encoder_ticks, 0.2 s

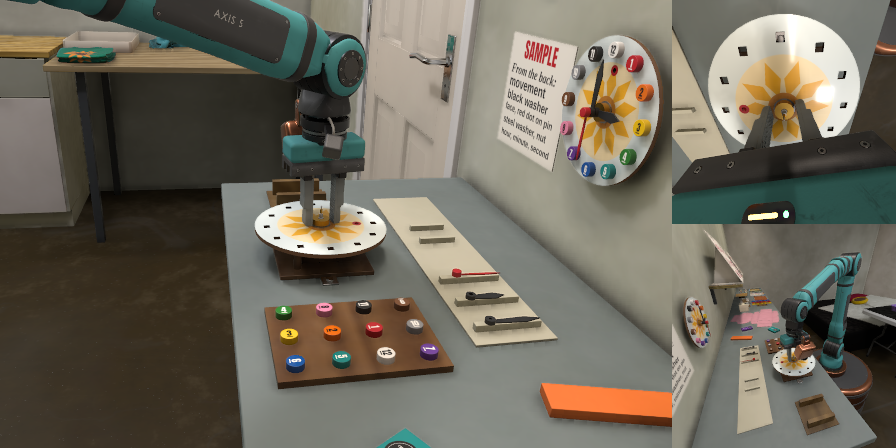R joints -28 -4 114 0 70 -66, 533 246 65, 0 0 -100, -100 -6 0, 33. Base. Camera 288 -531 414, 30 86 -41, 95 -31 5
1735,1997,3347,2048,2846,1296,33,0,0,2048

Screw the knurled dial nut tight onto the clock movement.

1735,1997,3347,2048,2847,829,33,0,0,2048
